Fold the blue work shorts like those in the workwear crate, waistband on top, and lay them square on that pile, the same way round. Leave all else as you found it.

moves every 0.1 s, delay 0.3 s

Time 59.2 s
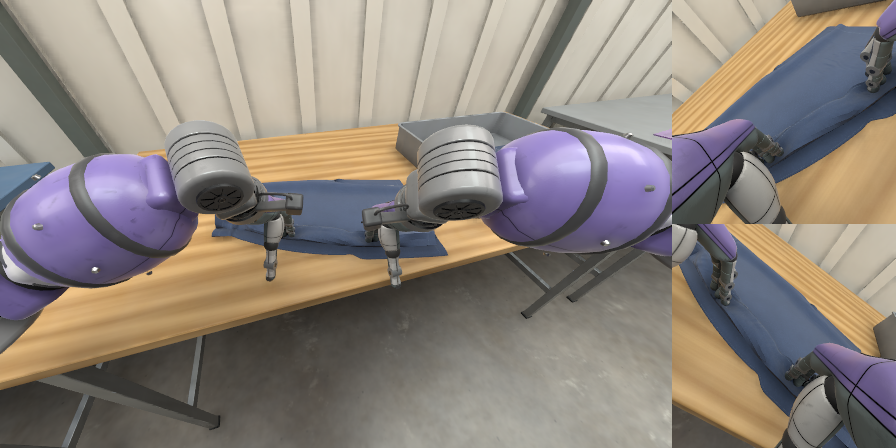C543 R521578313504599486478515597096t515488623i520606624m504606625r487607622e600538287 L475578317499599485492485401096t515512623i521395624m504394626r487393622e408551270 E491543

hold
Rm499500500
hold
hold
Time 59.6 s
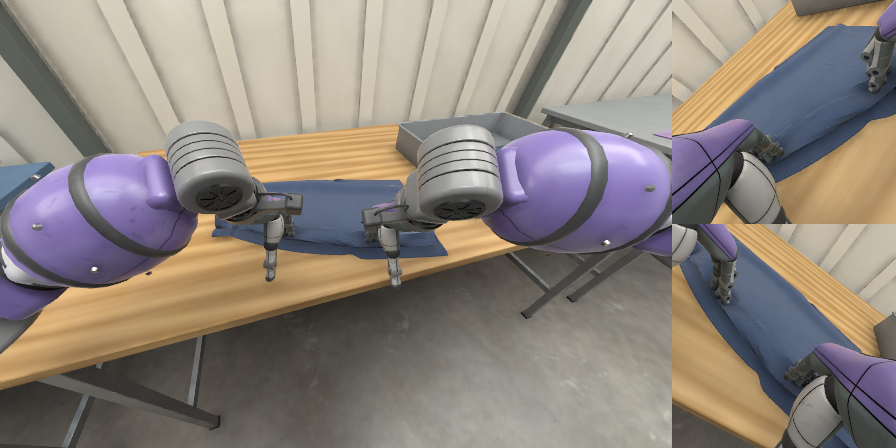C543 R521578313504599486478515597096t515488623i521605624m504606626r487607622e600538287 L475578317499599484492484402096t515512623i521395624m504394625r487393622e408551270 E491543

hold
hold
Rm501501500
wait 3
R500497497 L500496498
R500492495 L500491495
R500488495 L500488495501499500500
R500487496 L500487496
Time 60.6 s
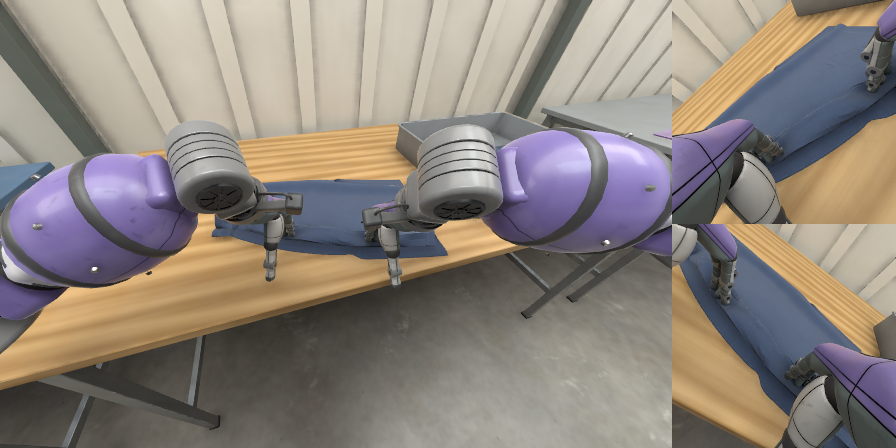C543 R522578313504599486478515597096t515488623i521606624m504606625r487607622e600538287 L475578317499599484492484402096t515512623i521395624m504394625r487393622e408551270 E491543

R500487499499500501500 L500487499
R500487502 L500486502
R500486508 L500486508
R500486514 L500486514
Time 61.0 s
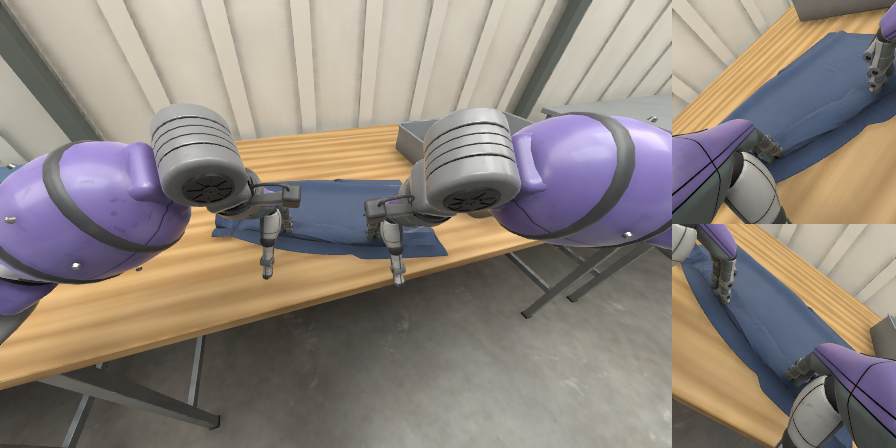C543 R522573311503599486478515596096t515488623i521606624m504607625r487607622e600536288 L475573315499599485493485401096t515512623i521395624m504393625r487393622e408549271 E491543

R500488518 L500488519
R500491520 L500491520
R499496519 L500496519
R499500517 L499500518
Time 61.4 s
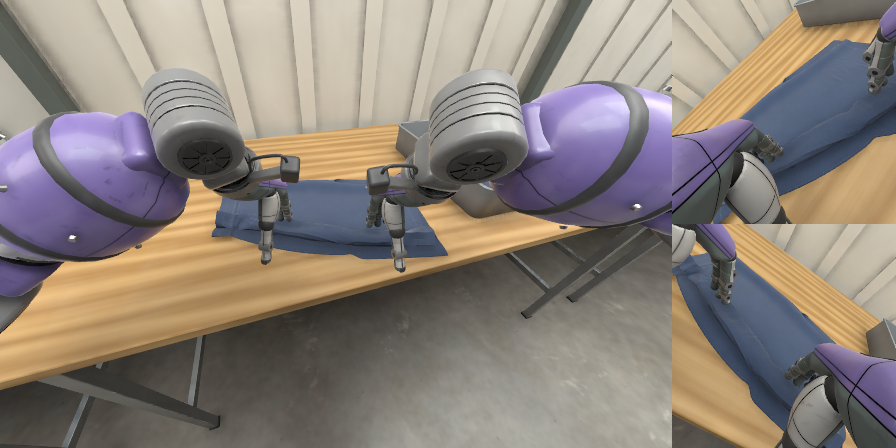C543 R521568315503599485478515596096t515488623i521606624m504607625r487607622e599533288 L475568319499599485493485401096t515512623i521395624m504393625r487393622e409546273 E491543

R499505516 L499504517
R500507515 L500507515
R500509513 L500509513
R500510512 L500510513
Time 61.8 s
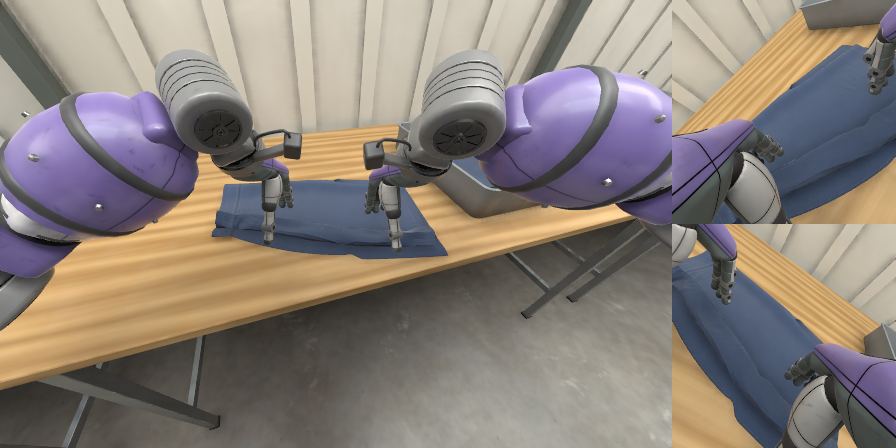C543 R521566322503599485478516596096t515488623i521606624m504607625r487607622e597533290 L474566327499599485493485401096t515512623i521395624m504393625r487393622e412544276 E491543

R500510510 L499510511
R500510509 L499510509
R500506505 L500506505
hold
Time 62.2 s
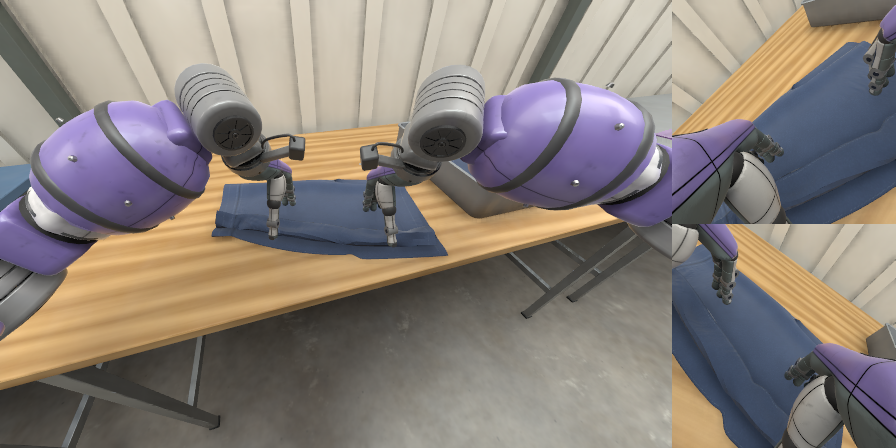C543 R521570328503599484478516596096t515488623i521606624m504607625r487607622e596534290 L474570332499599485493485401096t515512623i521395624m504393625r487393622e414545277 E491543

R500500500
hold
hold
R500502500 L500502500
R500505499501500499500 L500505500
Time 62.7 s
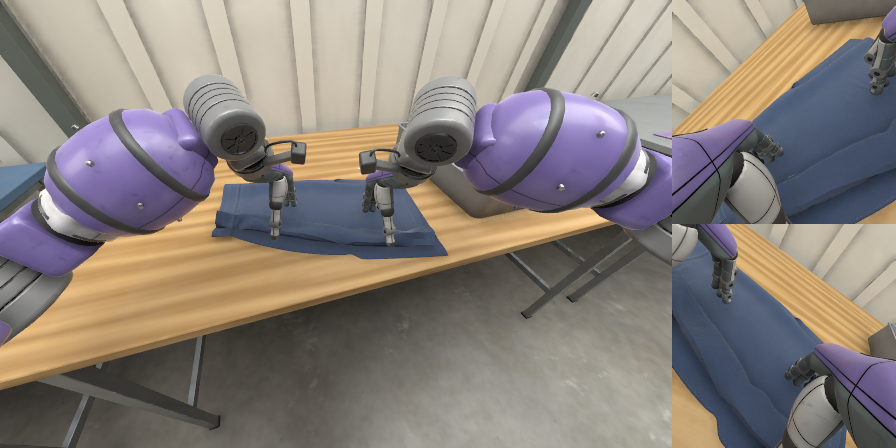C543 R521572330503599485478515596096t515488623i521606624m504607625r487607622e596536290 L474572334499599485493485401096t515512623i521395624m504393625r487393622e415547277 E491543

R501507499 L500507499
R500507498 L500507499500501500500
R500506498 L499506498e497500498
R500506497500499500500 L499506498
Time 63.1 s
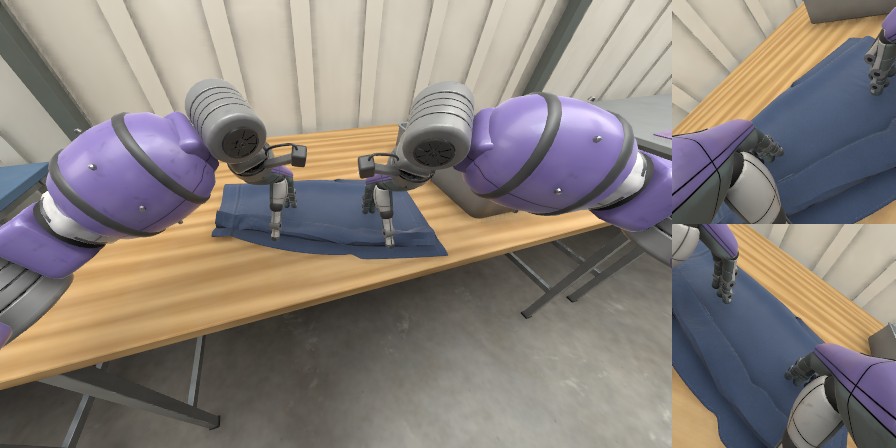C543 R521573330503599486478515596096t515488623i521606624m504607625r487607622e596536290 L474573334499599485493485401096t515512623i521395624m504393625r487393622e414547277 E491543

R501506496 L499505498
R501505495 L499505497
R501503495 L499503496
R501502494 L499502495
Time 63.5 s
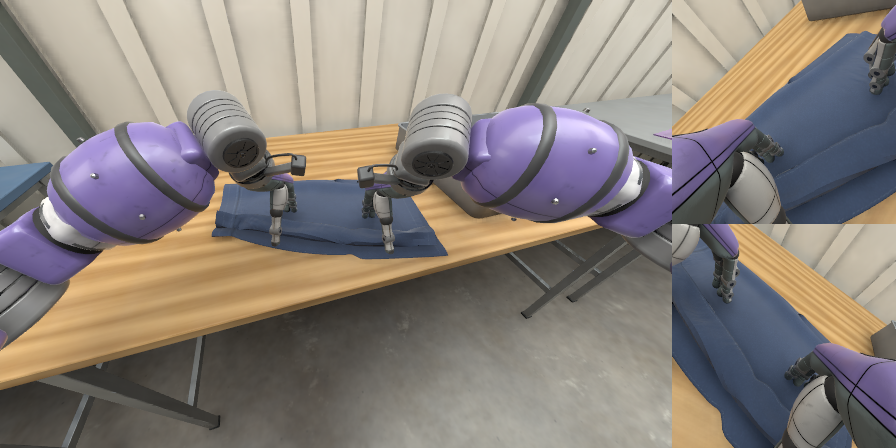C543 R521576329504599486478515596096t515488623i521606624m504607625r487607622e597537290 L474576333499599485492485401096t515512623i521395624m504393625r487393622e413548276 E491543

R502501491 L500501493
R502500488 L499500490499500500500
R502499486 L499500488
R501499485499500500500 L498500486499500500500
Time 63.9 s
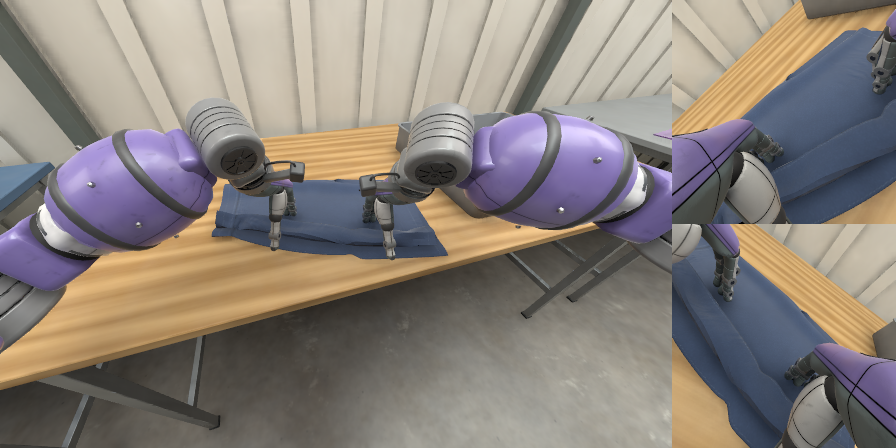C543 R522577326504599486477515596096t515488623i521606624m504607625r487607622e598538289 L474577332499599485492485401096t515512623i521395624m504393625r487393622e412549275 E491543

R501499484498500499500 L498499486499500500500
R502499484498500499500 L499498486498500500500
R502498486498500500500 L499498486
R501497487498500500500 L499497486498500500500
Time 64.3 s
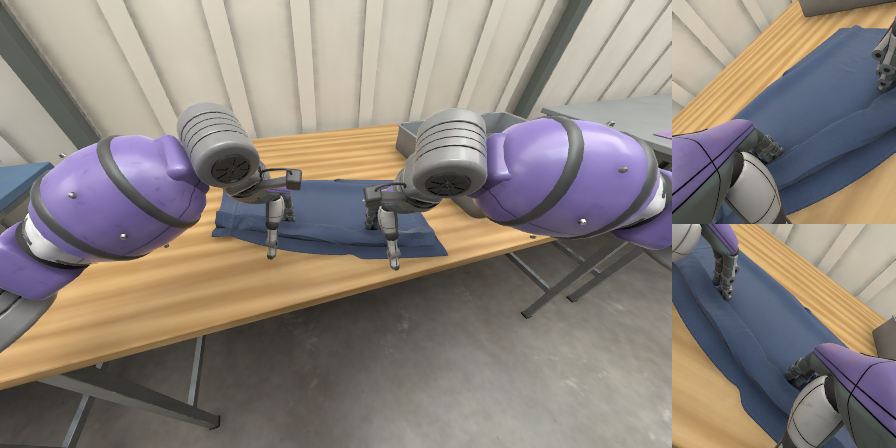C543 R522577320504599485478515596096t515488623i521606624m504607625r487607622e599538288 L473577326499599484492484402096t515512623i521395624m504393625r487393622e411550273 E491543

R500495487497500499500 L498495486497500500500
R500494487497500499500 L498494487497500500500
R501495488496500499500e500493501 L499495487497500501500
R501496488496500499500 L499497487497500501500e497495499
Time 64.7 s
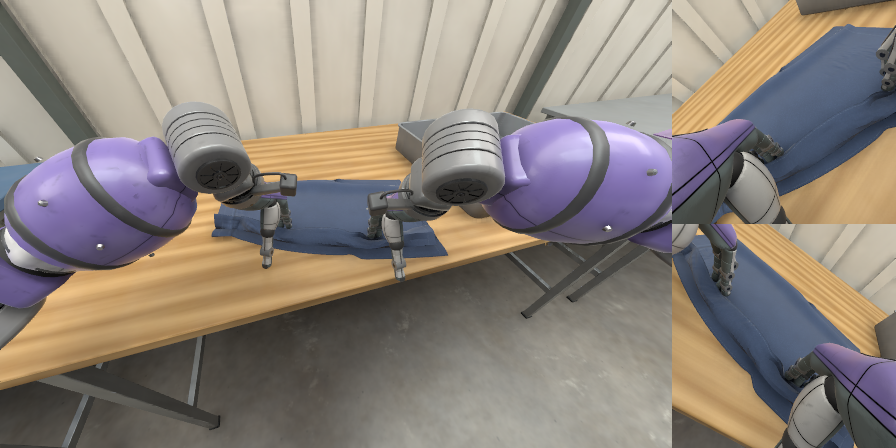C543 R523576314504598482478518596096t515488623i521606624m504607625r487607622e600537287 L473576320499598482492482402096t515512623i521395624m504393625r487393622e409550272 E491543

R501498488497500499500 L499498488497500500500e495493498
R501499488497500499500 L498499489497500500500e494492498
R501500490497500499500 L499500489e495493498
R501499490496500500500 L499500489498500500500e495493498
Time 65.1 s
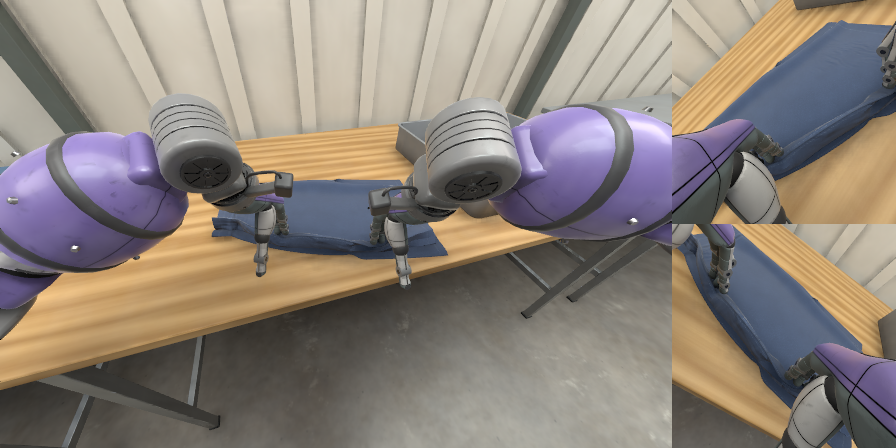C543 R523574309506597477478523595096t515488623i521606624m504607625r487607622e600535287 L472574315498598478492478403096t515512623i521395624m504393625r487393622e408549271 E491543

R500499490497500500500 L499500489498500500500e496495498
R501500490497500499500 L499500489497500500500
R501500491497500499500 L500500490
R501500491497500500500 L499501491498500500500e496494498
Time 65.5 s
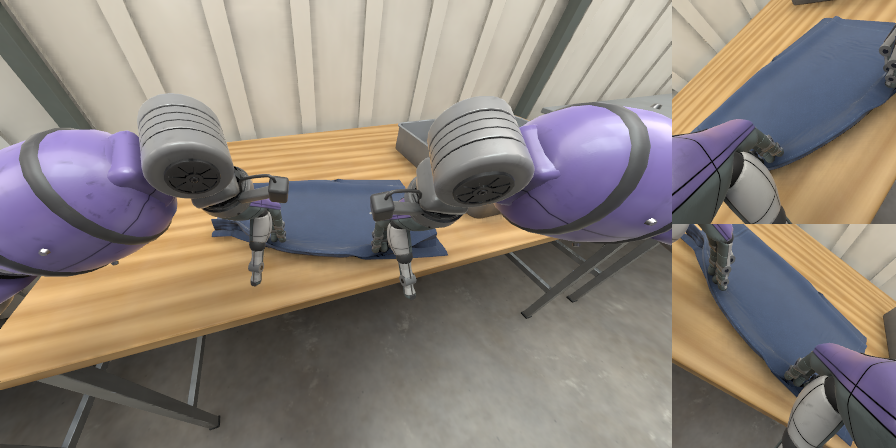C543 R524574304506596473478528594096t515488623i521606624m504607625r487607622e601535287 L472574310498597475493475403096t515512623i521395624m504393625r487393622e405546270 E491543

R500500492498500500500 L499501491e494491497
R500501492498500499500 L499501491499500500500e495492497
R500501492498500499500 L500501492499500500500e497496498
R501501493498500500500 L500501493
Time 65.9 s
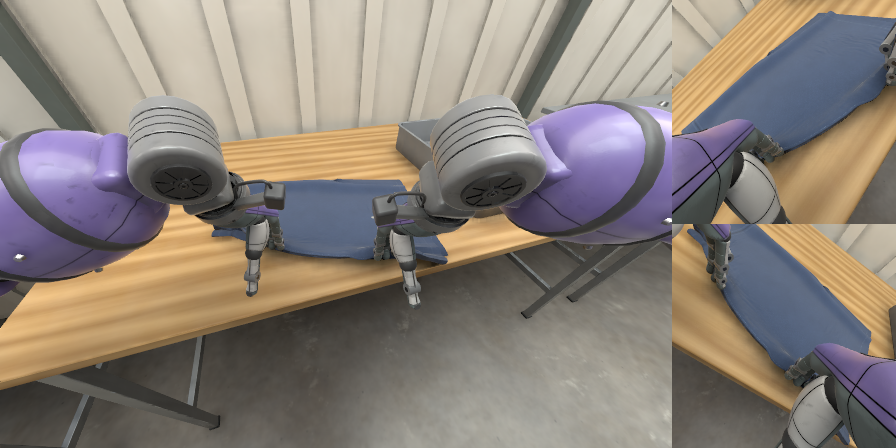C543 R524573300507595470479531593096t515488623i521606624m504607625r487607622e601534287 L471574306498596472493472404096t515512623i521395624m504393625r487393622e404544269 E491543

R501501494498500500500 L499501494499500500500
R501501495 L499501494
R500501496 L499501496
hold
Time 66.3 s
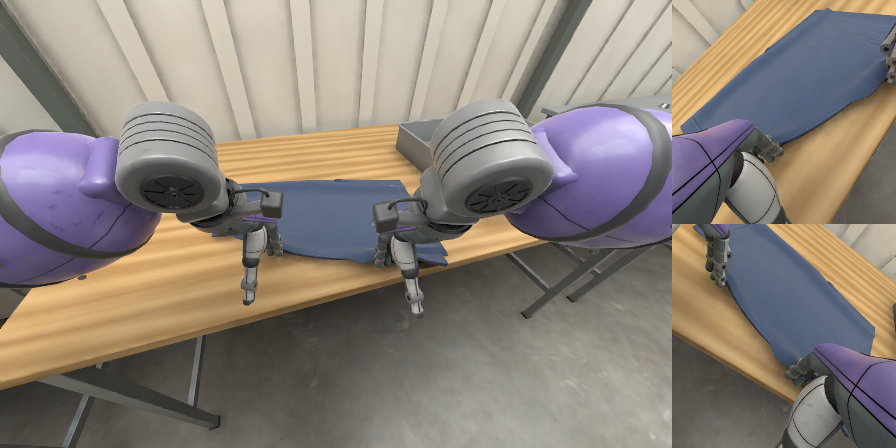C543 R525574297508594467479534592096t515488623i521606624m504607625r487607622e601535287 L471575303498596471493471405096t515512623i521395624m504393625r487393622e402542268 E491543

R500500500
hold
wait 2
R500492502 L501493502
R500485505501500500500 L501486504501499500500
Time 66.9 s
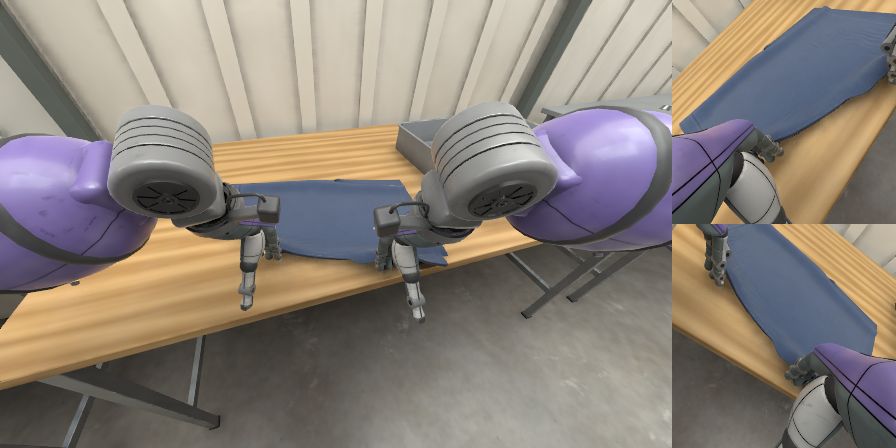C543 R525574296508594466479534591096t515488623i521606624m504607625r487607622e601535287 L471575301498596471493471405096t515512623i521395624m504393625r487393622e401543268 E491543

R500481508502500500500 L500483506502498500500e501484504
R500483510502500501500 L499484508502498500500e499479503
R501489514503500501500 L499488511502498500500e501484503
R501497517503500501500 L500494514502497500500e503493504
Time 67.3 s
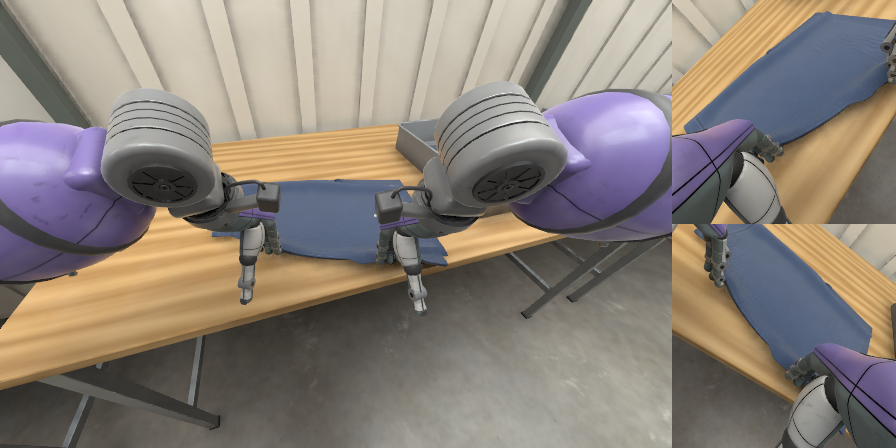C543 R525570297508594467479534592096t515488623i521606624m504607625r487607622e600533287 L471571302498596472493472404096t515512623i521395624m504393625r487393622e402541268 E491543

R501500522504500501500 L499498518503496500500
R500501526505500501500 L497500522504496500500
R500500530506500501500 L496501525504496500500
R500501533506500501500 L496501528504496500500
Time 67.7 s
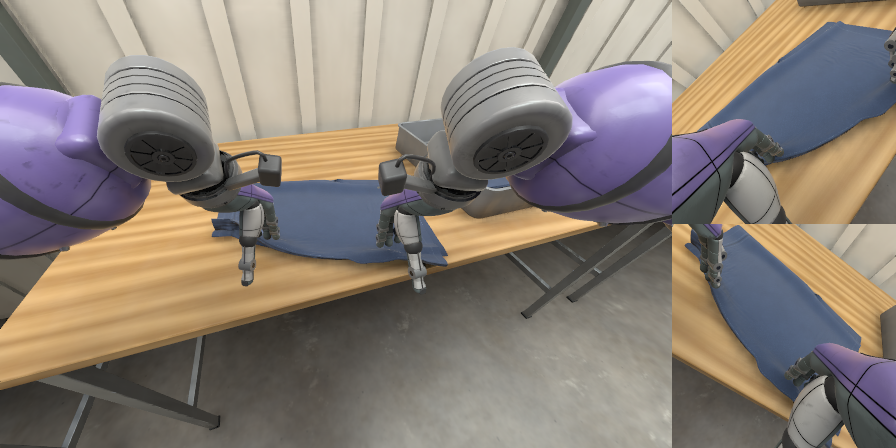C543 R525567304507595471478530593096t515488623i521606624m504607625r487607622e600531288 L471567307499597474497474403096t515512623i521395624m504393625r487393622e402535270 E491543

R500501536505500501500 L495501530504496500500
R500502537505500501500 L495501531505496500500
R500502536505500501500 L496501531504497500500
R501502533504500501500 L497501529503498500500
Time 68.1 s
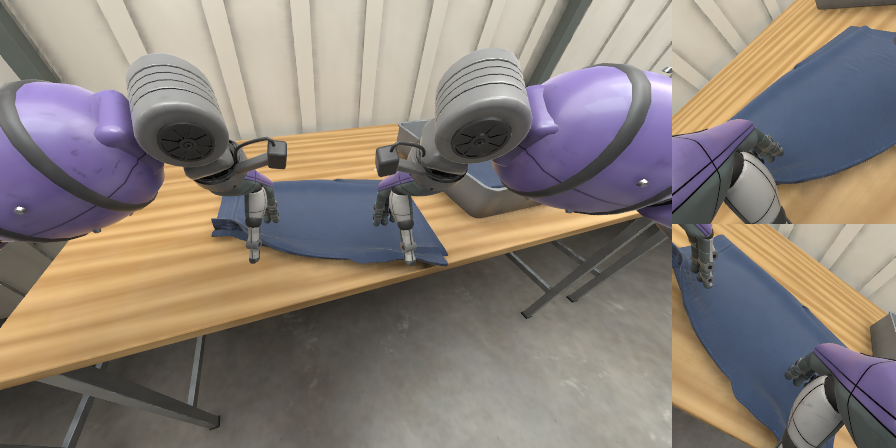C543 R525567317505597478478522595096t515488623i521606624m504607625r487607622e600532288 L469567318500598479503479402096t515512623i521395624m504393625r487393622e404535271 E491543

R501502530503500501500 L498502526502499500500
R501503528 L499503523
R500505525e494499504 L500505520e508498506
R500508521 L500507517
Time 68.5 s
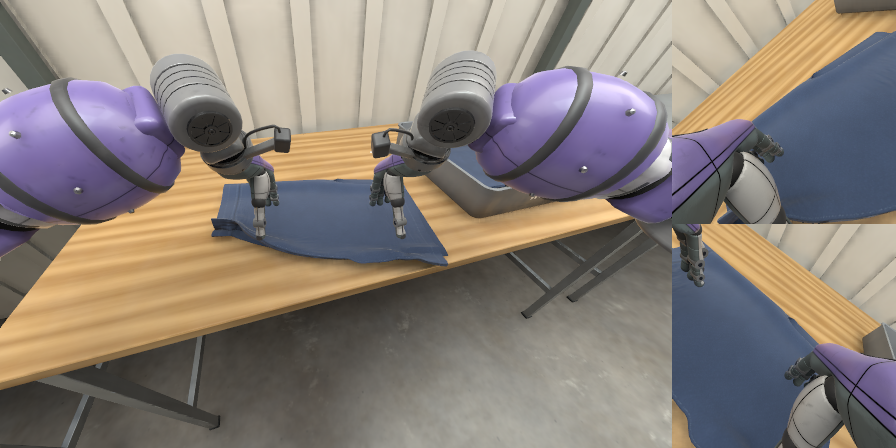C543 R525567331504599483478517596096t515488623i521606624m504607625r487607622e598534290 L468568331501599484506484402096t515512623i521395624m504393625r487393622e407536274 E491543

R500508518 L500508515
R500509514 L500508512
R500505508 L500505508
R500502503
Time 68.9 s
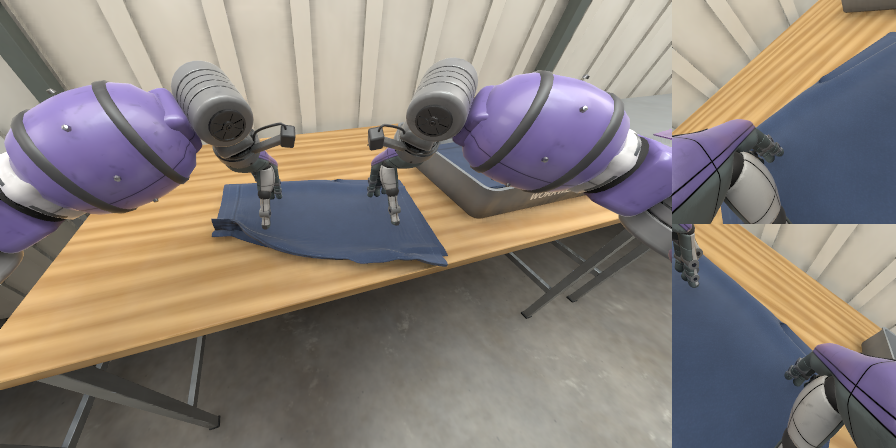C543 R525570341504599484478516596096t515488623i521606624m504607625r487607622e595534291 L468570339501599484507484401096t515512623i521395624m504393625r487393622e410536276 E491543

hold
hold
R502502500 L501502500
R504505500 L502504501
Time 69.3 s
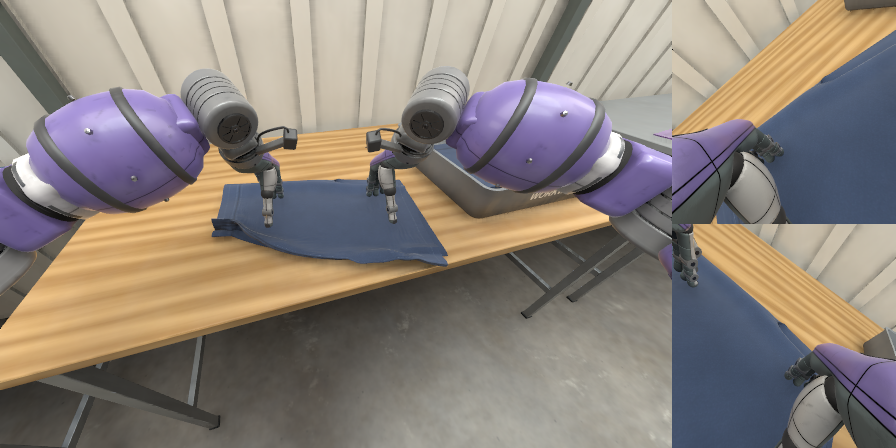C543 R525572344504599485478516596096t515488623i521606624m504607625r487607622e594535292 L468572342501599484507484401096t515512623i521395624m504393625r487393622e412537277 E491543

R506507501501501500500 L503507502500499500500
R507507501 L504508502
R508508501 L504508502501500500500
R508509501 L503508502
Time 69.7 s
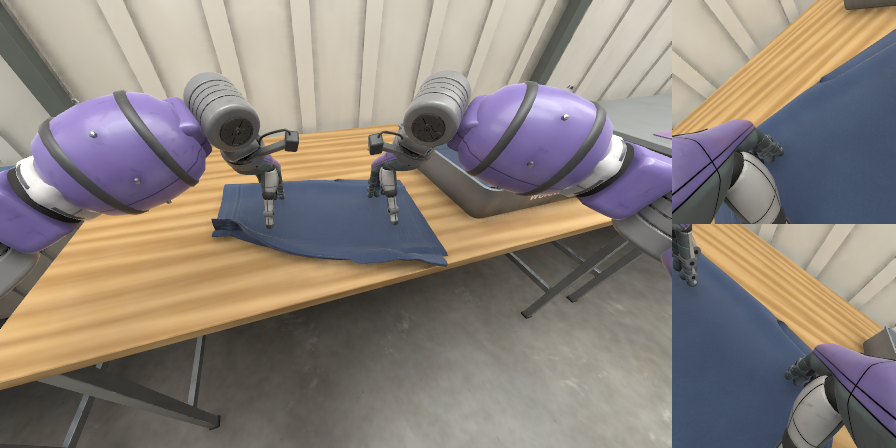C543 R526573344503599485478516596096t515488623i521606624m504607625r487607622e594536292 L468573342501599484507484401096t515512623i521395624m504393625r487393622e412537277 E491543

R506508501 L503507502
R505506501 L502506502
hold
R501501500
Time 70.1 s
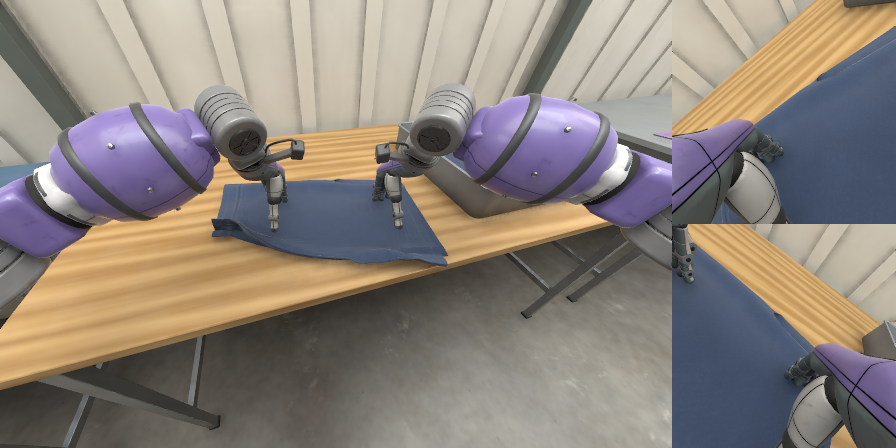C543 R529577345503599485479515597096t515488623i521606624m504607625r487607622e597537290 L470577343501599485507485401096t515512623i521395624m504393625r487393622e413539278 E491543

hold
L500500500
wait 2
R500501500 L500501500
L500502500
R500502499
R500502499 L500501500
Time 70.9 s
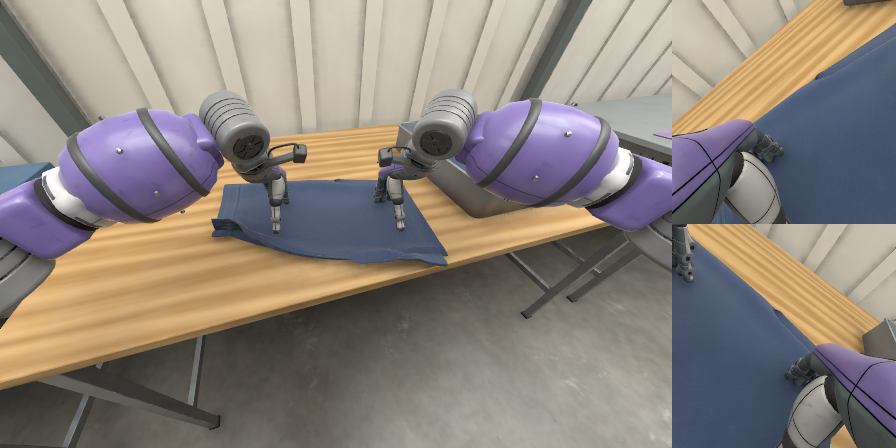C543 R530578345503599485478515597096t515488623i521606624m504607625r487607622e597537289 L470578343501599485507485401096t515512623i521395624m504393625r487393622e414540278 E491543

L500501499
R500501500 L500502499
R500501500
R500502500 L500502500
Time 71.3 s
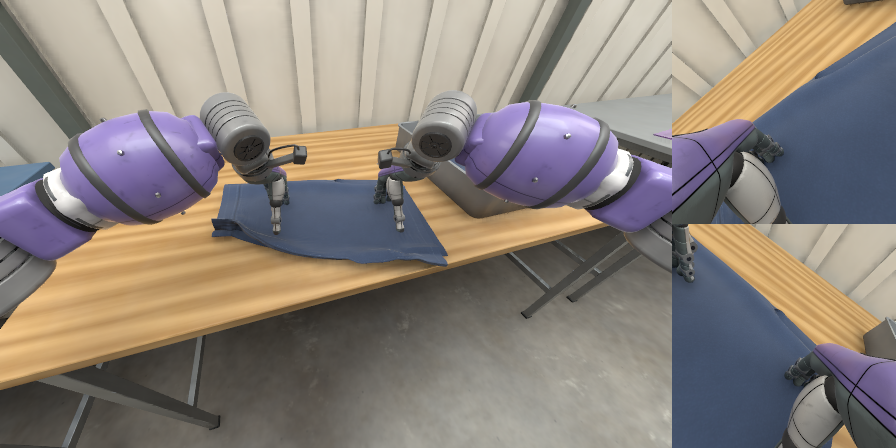C543 R530578345503599485478515597096t515488623i521606624m504607625r487607622e598538289 L470578343501599485507485401096t515512623i521395624m504393625r487393622e414540278 E491543

hold
R501502500 L500502500
hold
Rm499499500 L500502500
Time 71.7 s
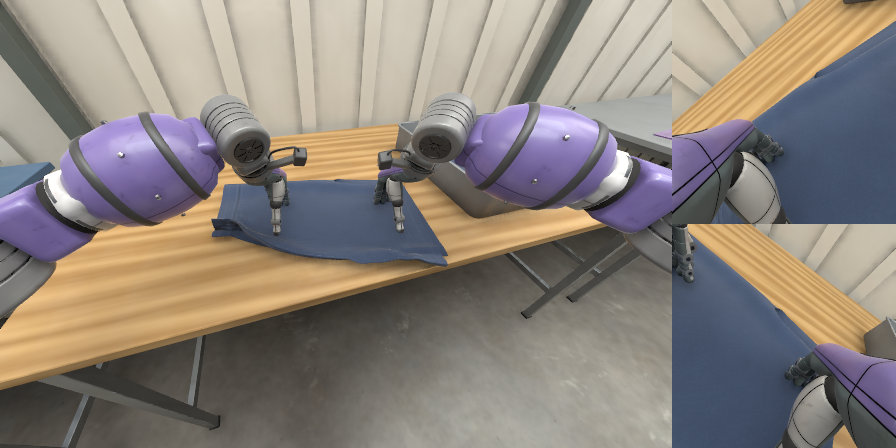C543 R530579345503599486478515597096t515488623i521606624m504607625r487607622e598538289 L470579343501599485507485401096t515512623i521395624m504393625r487393622e414541278 E491543

R500501500 Lm500501500
R500502502 L500501501
R500502504 L500501502
R500501505 L500501503
R500501505 L500502503
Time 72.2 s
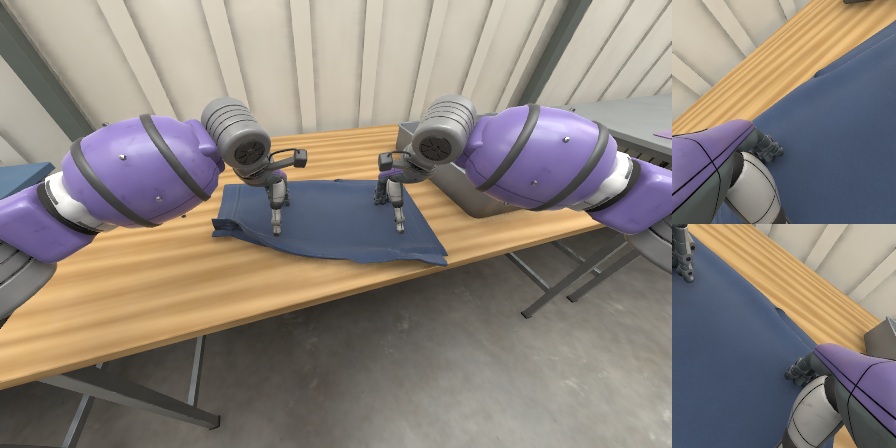C543 R530579345503599486478515597096t515488623i521606624m504607625r487607622e598538289 L470579343501599486507486401096t515512623i521395624m504393625r487393622e414541278 E491543

R500502506 L500502503
R499502506m500502500 L500501503m500498500
R499502506m500503500 L500501504
R499502506m500504500 L500502504m500497500
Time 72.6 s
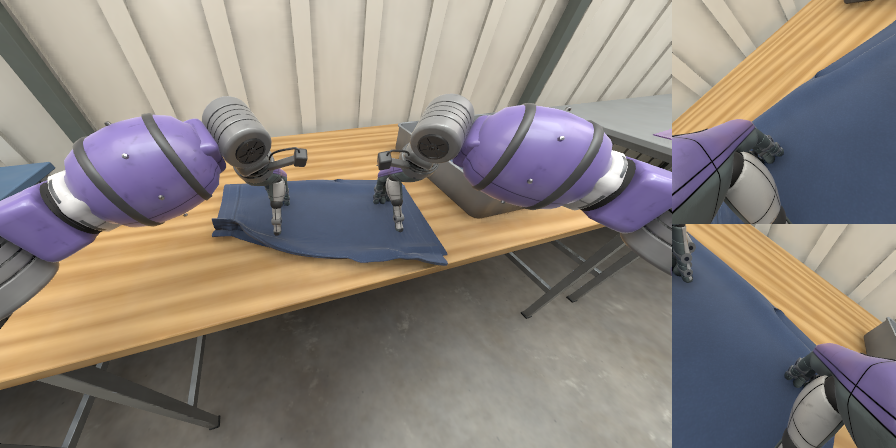C543 R530579347503599486478514597096t515488623i521606624m504604625r487607622e597538290 L470579344501599486507486401096t515512623i521395624m504396625r487393622e414541278 E491543

R500502506m500505500 L501502503m500496500
R500502506 L501502503
R500502506m500505500 L500502503
R499502506m500505500 L500502504m501496500
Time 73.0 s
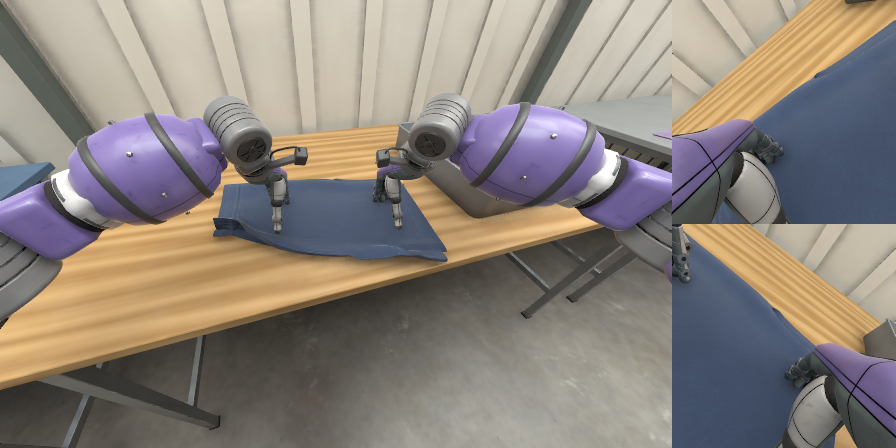C543 R530579349503599486478514597096t515488623i521606624m504604625r487607622e596538290 L470579345501599486507486401096t515512623i521395624m504396625r487393622e415541279 E491543

R499502506 L500502504
R499502505 L500502504m500496499
Rm500504499 Lm500496499
hold
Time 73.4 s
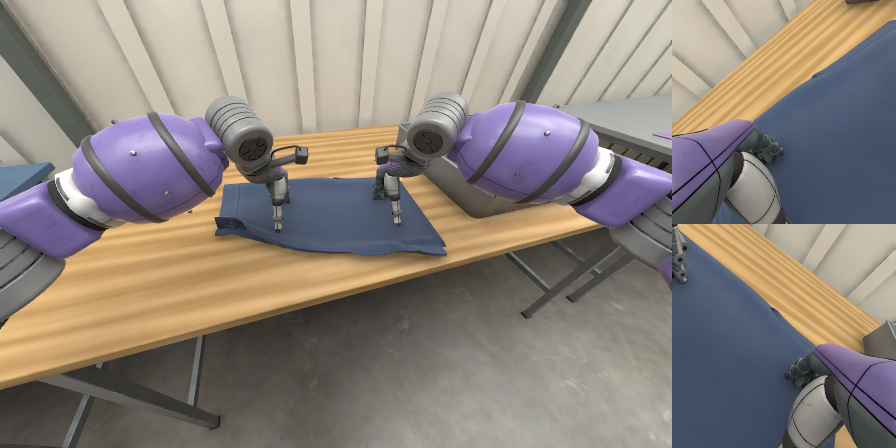C543 R529579351503599486479514597096t515488623i521606624m504606626r487607622e595538291 L470579347501599486507486401096t515512623i521395624m504395626r487393622e415541279 E491543

hold
R500502501 Lm500496500
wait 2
Rm499502500
L499501501
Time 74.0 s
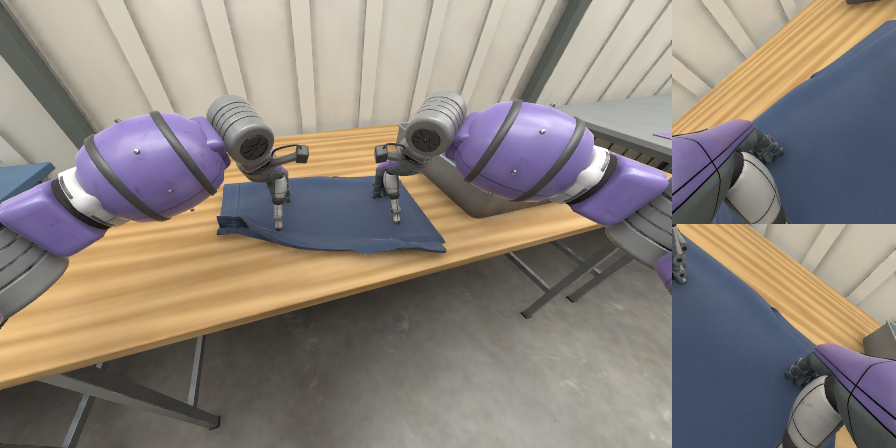C543 R529579352503599486478514597096t515488623i521606624m504607625r487607622e594538292 L470579347501599486507486401096t515512623i521395624m504393625r487393622e416541279 E491543

L498498500499499500500
L497495500
Rm500502500 L496493500
L495492500m500501500
Rm500502500 L495492500499499500500m500503500
L494494499
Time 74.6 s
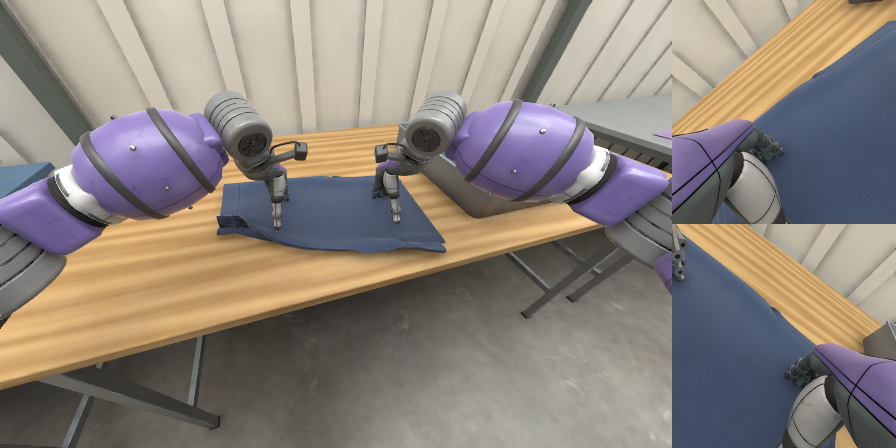C543 R529579352503599486478514597096t515488623i521606624m504607625r487607622e594538292 L469578347501599485508485401096t515512623i521395624m504390625r487393622e416540279 E491543

Rm500501500 L492496498500499500500
L489498497500498500500
L486499496500497500500
L483500494500496500500
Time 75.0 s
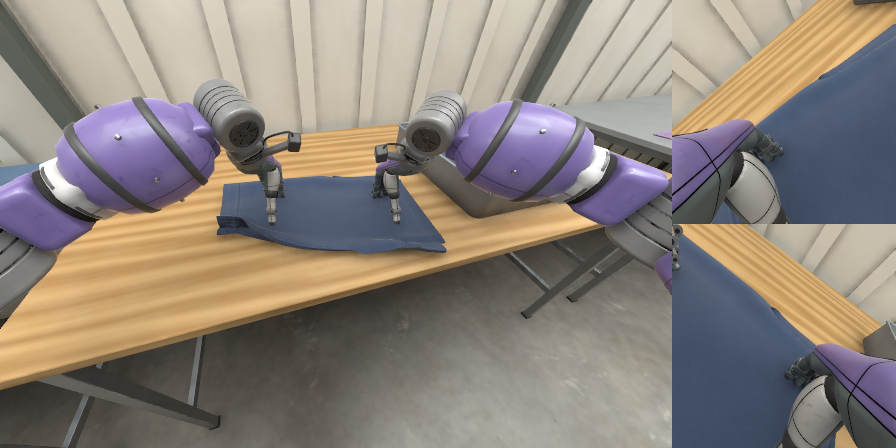C543 R529579352503599486478514597096t515488623i521606624m504607625r487607622e594538291 L467575347501599485509485402096t515513623i521395624m504393625r487393622e415539279 E491543

L480500491500496500500
L478500490499495500500
L477500489499495500500
L478500489500496500500
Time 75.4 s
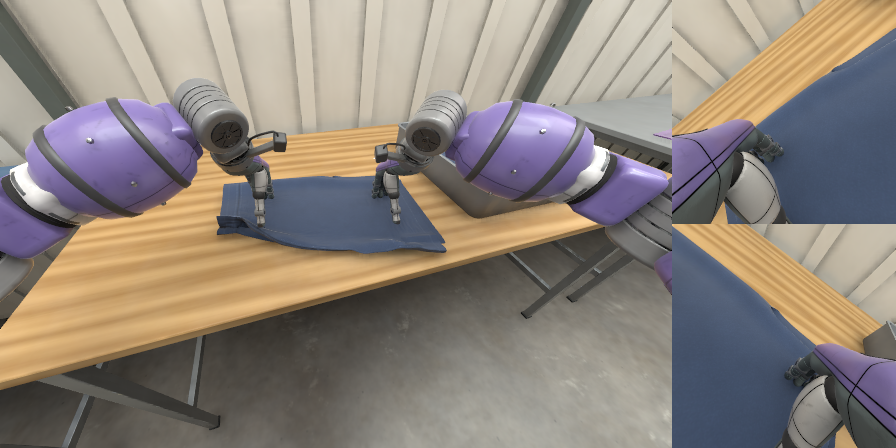C543 R529579352503599486478514597096t515488623i521606624m504607625r487607622e594538291 L461575344502599485514485402096t515513623i521395624m504393625r487393622e411539276 E491543

L481500490500498500500e484496487
L484502491e487497489
L486507493
Rm500501500 L489510494
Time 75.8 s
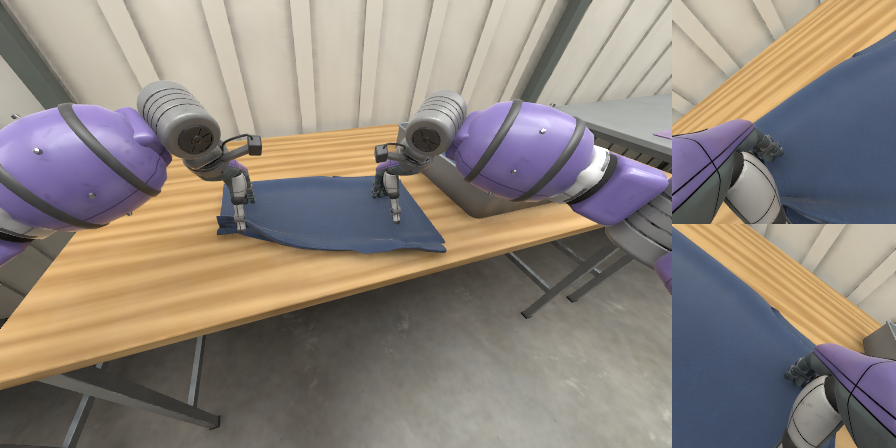C543 R529579352503599486478514597096t515488623i521606624m504607625r487607622e594538292 L452574340503599485519485403096t515513623i521395624m504393625r487393622e404540271 E491543

L492510494500499500500
L497507493
L499504491
L502502488
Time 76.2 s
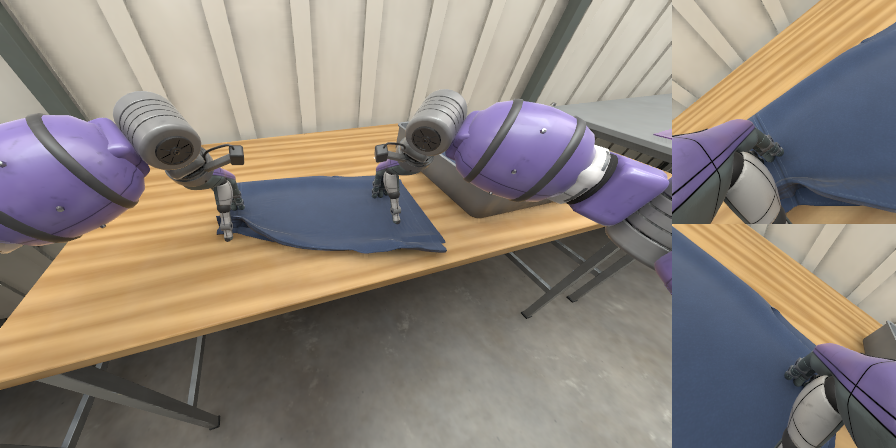C543 R529579352503599486478514597096t515488623i521606624m504607625r487607622e594538291 L446577337503599485520485403096t515513623i521395624m504393625r487393622e399540266 E491543

L504501487m500501500
Rm500500499 L505501486
L504501486m500502501
L504501486m499503501
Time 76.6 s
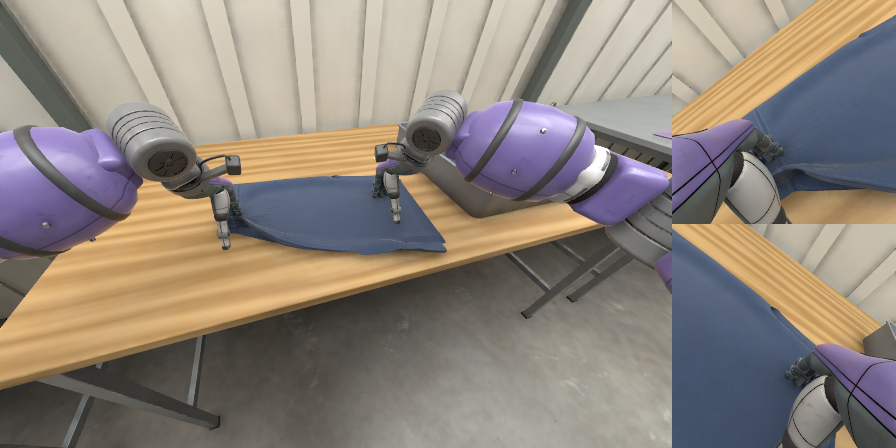C543 R529579352503599486478514597096t515488623i521606624m504607625r487607622e594538291 L446578332503599485521485403096t515513623i521395624m504392625r487393622e397541263 E491543

L504501488
Rm500500501 L503501489
L503501489m500504501
L503501489
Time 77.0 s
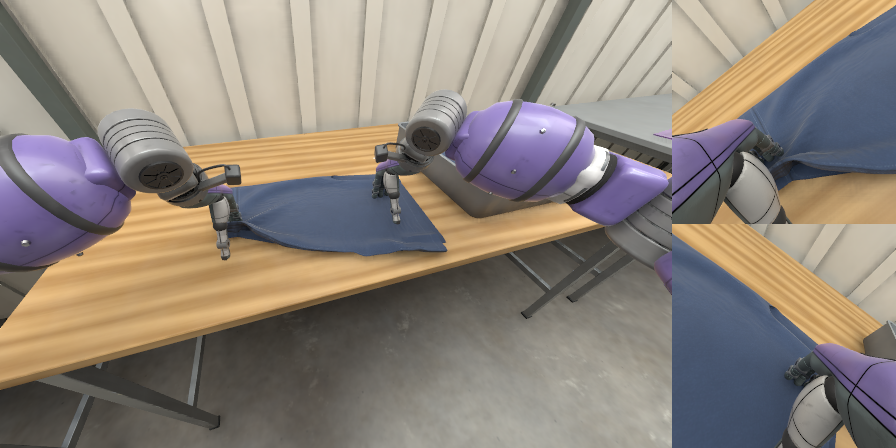C543 R529579352503599486478514597096t515488623i521606624m504607624r487607622e594538291 L448578327503599486521485403096t515513623i521395624m504392625r487393622e395541261 E491543

L503502490
L502502492m500504500
Rm499499501 L502502492
L502502493
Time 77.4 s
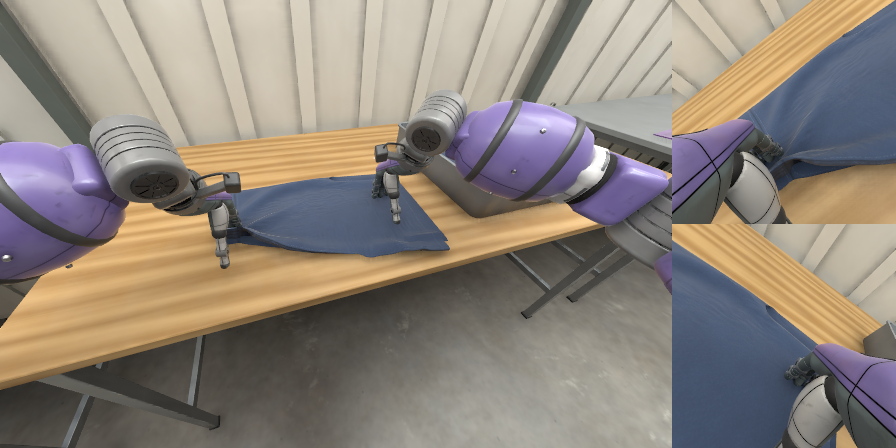C543 R529579352503599486478514597096t515488623i521606624m504607625r487607622e594538292 L449579323503599486521485403096t515513623i521395624m504393625r487393622e394542260 E491543

L502501494
R500502500 L501501495m501504501
hold
hold
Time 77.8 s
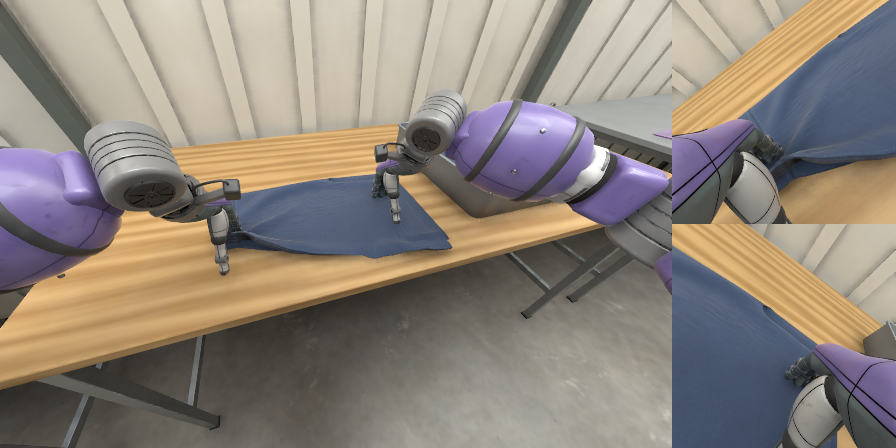C543 R529579352503599486478514597096t515488623i521606624m504607625r487607622e594538292 L450579319503599486521485403096t515513623i521395624m504393625r487393622e393542259 E491543

hold
Lm500504501
Rm500500501
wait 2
Rm500499500
Lm499503501
hold
Lm499503502
hold
Rm501500500
L500499500
L500496499m500503500
L501494499499501500500e501494502
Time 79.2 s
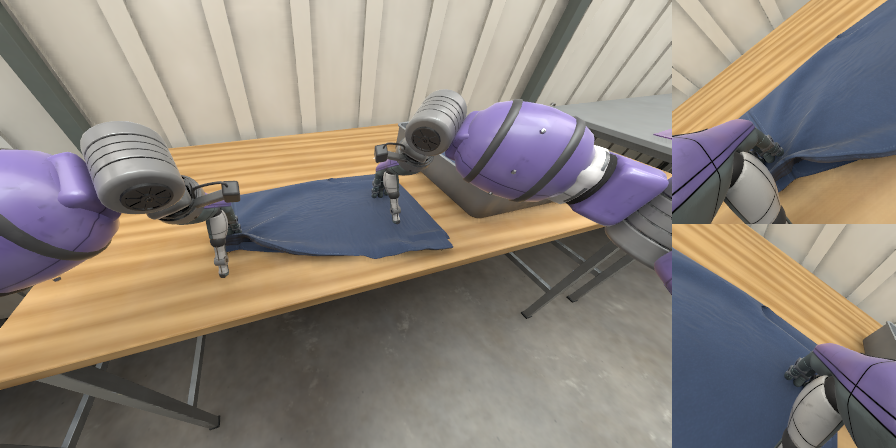C543 R529579352503599486478514597096t515488623i521606624m504606625r487607622e594538292 L450579318503599486521485403096t515512623i521395624m504394626r487393622e393542258 E491543

L501493499499501500500e500492502
L501494499m500499499
Rm500499500 L501496497m500498499
L502497495m500497499
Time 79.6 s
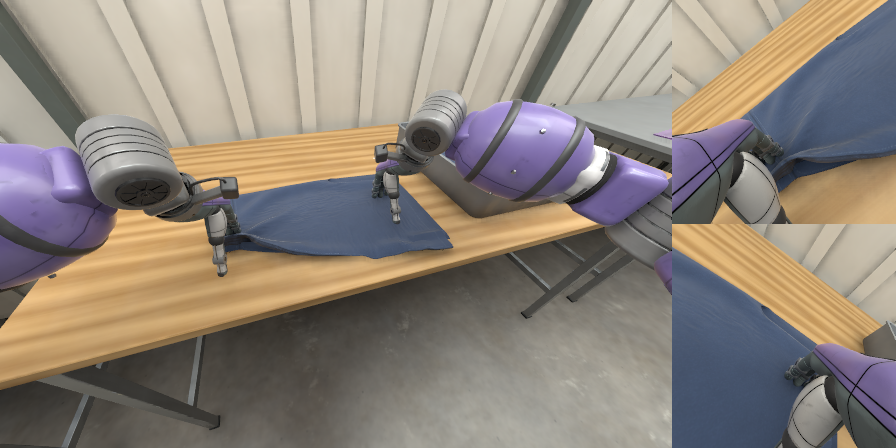C543 R529579352503599486479514597096t515488623i521606624m504606625r487607622e594538292 L451577318503599485520485403096t515512623i521395624m504396626r487393622e393541258 E491543

L502499492
L502500489
L503500488
Rm499500501 L503500488
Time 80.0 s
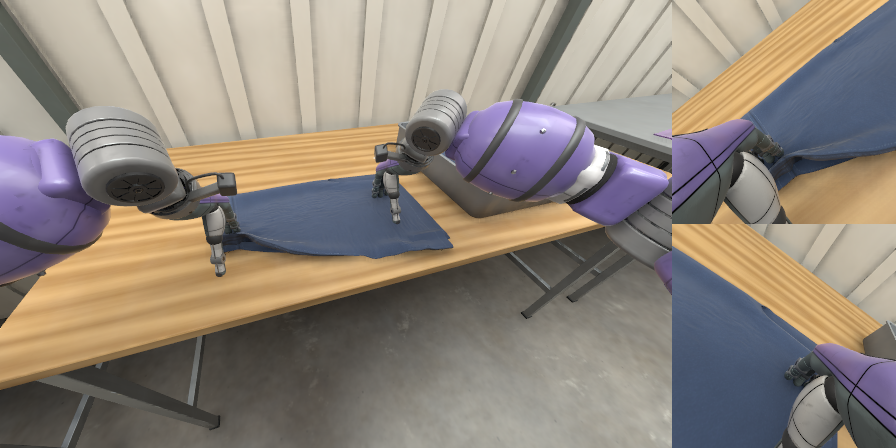C543 R529579352503599486479514597096t515488623i521606624m504606625r487607622e594538291 L451575316503599485520484403096t515512623i521395624m504394625r487393622e393539258 E491543

L503500489
L502500491
L502501493
Rm500499500 L502504495
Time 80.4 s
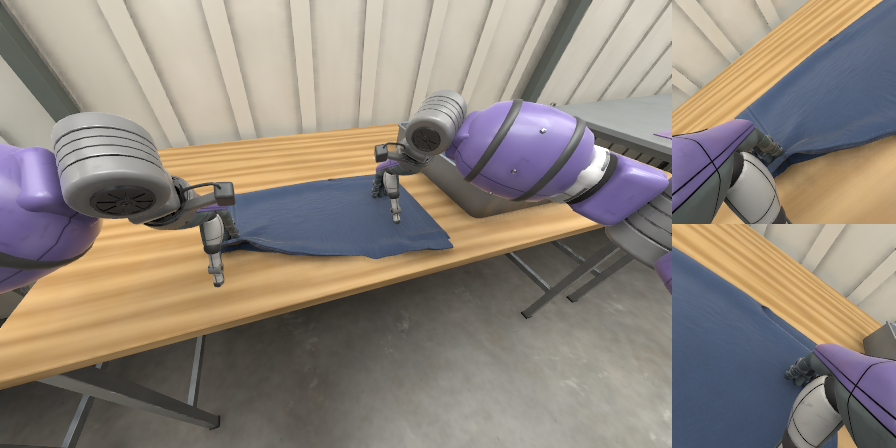C543 R529579352503599486478514597096t515488623i521606624m504606625r487607622e594538291 L452575311503599485520484403096t515512623i521395624m504394625r487393622e392540257 E491543

L502506497
L501507498
L501506499
L500504499
